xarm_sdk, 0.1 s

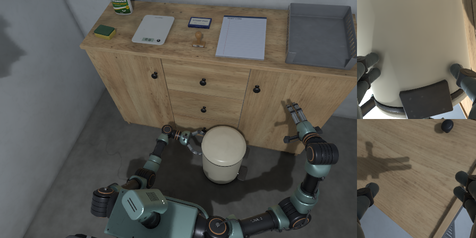R 552 -470 729, 85 20 -49, 35 48 80, 105, tips 0 -62 146, 12 60 147, -12 60 147. L 576 -77 284, -6 -98 -18, 95 -11 30, 97, tips 0 56 146, 12 -58 146, -12 -58 146. Camera -44 -228 1568, 50 23 -84, 26 -96 -10
right.set_servo_cartesian([552.0, -469.5, 729.4, 121.2, 19.9, 114.6])
right.set_gripper_position(707)
right.move_thumb(0.0, -61.6, 145.9)
right.move_index(11.5, 60.3, 146.9)
right.move_middle(-11.5, 60.4, 146.9)
left.set_servo_cartesian([575.8, -77.0, 284.3, 120.8, 69.2, 25.9])
left.set_gripper_position(653)
left.move_thumb(0.0, 55.6, 145.7)
left.move_index(11.5, -58.3, 146.4)
left.move_middle(-11.5, -58.4, 146.4)

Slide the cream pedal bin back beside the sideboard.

right.set_servo_cartesian([552.1, -469.7, 729.6, 121.2, 19.9, 114.7])
right.set_gripper_position(713)
right.move_thumb(0.0, -62.7, 145.8)
right.move_index(11.5, 60.7, 146.8)
right.move_middle(-11.5, 61.3, 146.7)
left.set_servo_cartesian([580.7, -110.2, 284.2, 121.0, 69.2, 26.1])
left.set_gripper_position(552)
left.move_thumb(0.0, 51.3, 146.2)
left.move_index(11.5, -53.5, 147.6)
left.move_middle(-11.5, -53.4, 147.6)
